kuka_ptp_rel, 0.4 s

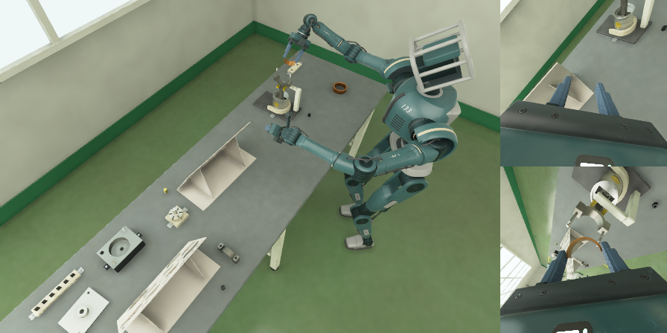R joints 62 56 -19 65 -97 98 80, 559 -458 345, 44 46 -78, -86 -4 -51, 65. L joints 90 24 -91 61 -58 44 -83, 669 24 294, 36 -72 -60, -84 3 -54, 46. Torso joints 446. Base. Camera 745 1045 1409, 2 -59 -81, -100 -2 -1

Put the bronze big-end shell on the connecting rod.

R: PTP_REL {A1 -11.55, A2 1.91, A3 6.78, A4 1.28, A5 7.46, A6 -4.21, A7 9.89}
R: GRIP(58.1)
L: PTP_REL {A1 -0.05, A2 -0.01, A3 0.02, A4 -0.05, A5 0.02, A6 0.00, A7 -0.07}
